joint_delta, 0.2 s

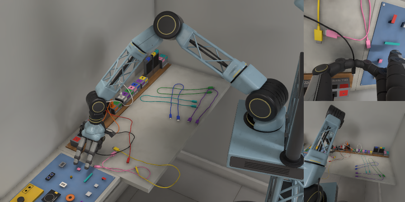R joints 20 61 37 92 -42 35 -45, 799 110 856, 8 16 -98, 18 97 17, 0, tips 0 -12 158, 30 108 170, 0 7 161, -30 105 171. Torso joints 593. Base. Camera 116 1435 2290, 22 -76 -61, -96 -27 -2

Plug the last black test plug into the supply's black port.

R512488519504499518502500t500504497i500510493m500494497r500507495 T499 B500500500
